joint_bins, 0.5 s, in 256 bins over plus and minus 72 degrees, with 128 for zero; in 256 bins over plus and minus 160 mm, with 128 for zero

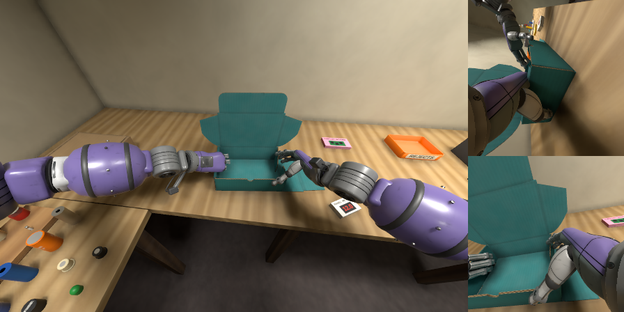R joints 49 61 -45 123 28 -41 97, 499 -146 65, 21 67 -71, 95 -31 0, 96, tips 15 -16 121, 25 110 122, 3 111 123, -12 104 121. L joints 95 47 -99 104 44 -16 -22, 548 58 25, 67 -9 -74, 4 100 -8, 7, tips 14 -36 125, 21 -57 125, 4 -58 125, -13 -58 122. Torso joints 439. Base. Head 0 46. Camera 162 0 474, 69 0 -72, 0 -100 0

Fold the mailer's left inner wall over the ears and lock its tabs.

128 128 128 128 128 128 128 255 128 128 128 128 128 128 128 128 128 128 128 128 126 127 128 125 127 130 128 0 128 128 128 128 128 128 128 128 128 128 128 128 128 128 128 128 128 128
